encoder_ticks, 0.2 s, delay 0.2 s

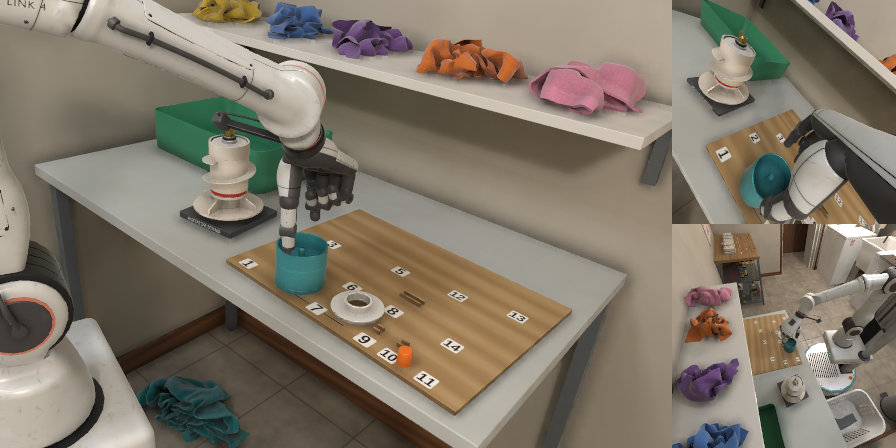R joints 3 -11 126 25 46 -75, 519 81 119, 1 1 -100, 81 59 1, 69, tips 22 4 177, 22 128 178, 9 62 106, -14 57 94, -30 56 84. Torso joints 373. Base. Camera 19 -666 572, 54 71 -44, 82 -57 8
2079,1927,3481,2332,2574,1199,69,22,4,177,22,128,178,9,62,106,-14,57,94,-30,56,84,373,0,0,2048

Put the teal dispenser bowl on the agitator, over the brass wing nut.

2080,1931,3486,2332,2565,1198,69,22,4,177,22,128,178,10,62,105,-14,57,94,-30,56,83,373,0,0,2048
